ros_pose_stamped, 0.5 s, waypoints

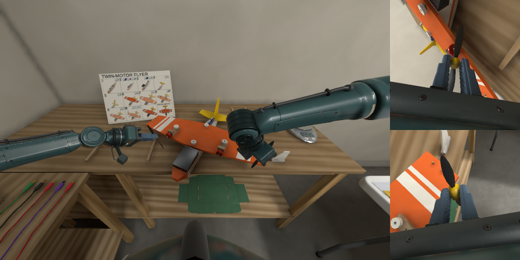R 417 -219 152, 28 -55 -79, -91 -42 -3, 17. L 545 178 118, 55 -69 -47, 31 69 -65, 17. Base. Head 0 38. Camera 116 0 493, 79 0 -62, 0 -100 0
right_pose: {position: {x: 0.4172, y: -0.2189, z: 0.1520}, orientation: {x: 0.795, y: -0.511, z: 0.284, w: 0.164}}
right_gripper: {position: 0.0168}
left_pose: {position: {x: 0.5451, y: 0.1785, z: 0.1184}, orientation: {x: 0.030, y: 0.858, z: -0.392, w: 0.332}}
left_gripper: {position: 0.0168}
base: {forward: 0.0000, left: 0.0000, turn_left: 0.000}
head: {pan: 0.000, tilt: 0.663}

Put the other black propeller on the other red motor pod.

right_pose: {position: {x: 0.4368, y: -0.1232, z: 0.1178}, orientation: {x: 0.829, y: -0.291, z: 0.458, w: 0.136}}
right_gripper: {position: 0.0002}
left_pose: {position: {x: 0.5654, y: 0.1712, z: 0.0889}, orientation: {x: -0.009, y: 0.821, z: -0.425, w: 0.381}}
left_gripper: {position: 0.0004}
base: {forward: 0.0001, left: -0.0002, turn_left: 0.000}
